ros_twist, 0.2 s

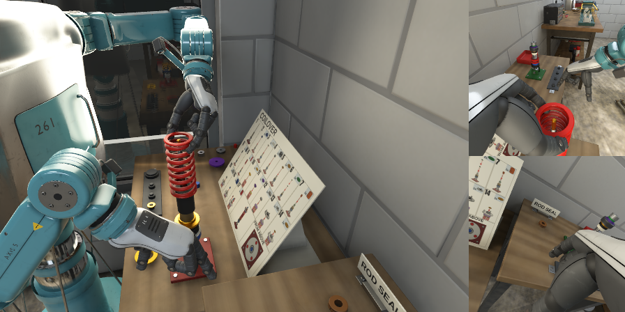R 439 -220 920, 0 14 -99, 100 -4 0, 72, tips 15 -12 123, 16 105 124, 6 44 74. L 403 -14 1044, -43 -46 -78, -80 59 9, 29, tips 16 -17 124, 15 -77 125, 6 -45 62. Base. Camera 573 -535 1329, -10 85 -51, 99 12 0

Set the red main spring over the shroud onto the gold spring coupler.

right_twist: {linear: {x: 0.000, y: 0.000, z: 0.000}, angular: {x: 0.00, y: 0.00, z: 0.00}}
right_gripper: {position: 0.072}
right_thumb: {thumb_x: 0.000, thumb_y: 0.000, thumb_z: 0.000}
right_index: {index_x: 0.000, index_y: 0.000, index_z: 0.000}
right_middle: {middle_x: 0.000, middle_y: 0.000, middle_z: 0.000}
left_twist: {linear: {x: 0.000, y: -0.001, z: -0.098}, angular: {x: 0.00, y: 0.00, z: 0.00}}
left_gripper: {position: 0.014}
left_thumb: {thumb_x: 0.000, thumb_y: 0.000, thumb_z: 0.000}
left_index: {index_x: 0.000, index_y: 0.000, index_z: 0.000}
left_middle: {middle_x: 0.000, middle_y: 0.000, middle_z: 0.000}
cmd_vel: {linear: {x: 0.000, y: 0.000}, angular: {z: 0.00}}
